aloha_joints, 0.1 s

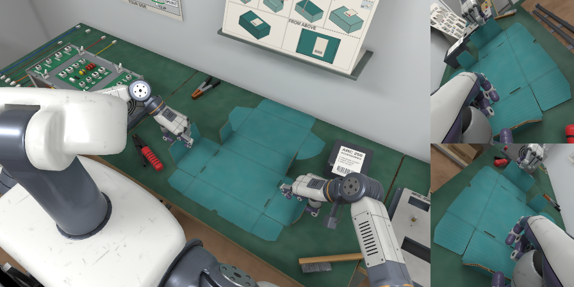R joints 36 57 -44 103 99 -67 -57, 467 -209 76, 1 11 -99, 9 99 11, 27, tips 16 19 106, 16 78 107, 6 44 74, -10 41 66, -21 39 59. L joints 43 61 -54 103 104 -62 -59, 467 217 76, 1 -11 -99, -9 99 -11, 27, tips 16 -19 106, 16 -78 107, 6 -43 75, -10 -40 66, -22 -39 60. Torso joints 697. Base. Camera -25 -306 913, 51 39 -77, 55 -83 -5
[0.753, 1.063, -0.944, 1.799, 1.822, -1.078, -1.034, 0.28, 0.016, -0.019, 0.106, 0.016, -0.078, 0.107, 0.006, -0.043, 0.075, -0.010, -0.040, 0.066, -0.022, -0.039, 0.060, 0.633, 0.991, -0.769, 1.805, 1.728, -1.167, -0.992, 0.28, 0.016, 0.019, 0.106, 0.016, 0.078, 0.107, 0.006, 0.044, 0.074, -0.010, 0.041, 0.066, -0.021, 0.039, 0.059, 0.697, 0.000, 0.000, 0.000]

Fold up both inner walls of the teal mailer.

[0.777, 1.004, -0.976, 1.818, 1.770, -1.056, -0.957, 0.28, 0.016, -0.018, 0.106, 0.016, -0.078, 0.108, 0.006, -0.043, 0.074, -0.010, -0.040, 0.066, -0.021, -0.039, 0.060, 0.668, 0.938, -0.815, 1.822, 1.686, -1.142, -0.923, 0.28, 0.015, 0.018, 0.105, 0.016, 0.078, 0.107, 0.006, 0.044, 0.074, -0.010, 0.041, 0.066, -0.021, 0.039, 0.059, 0.695, 0.000, 0.000, 0.000]
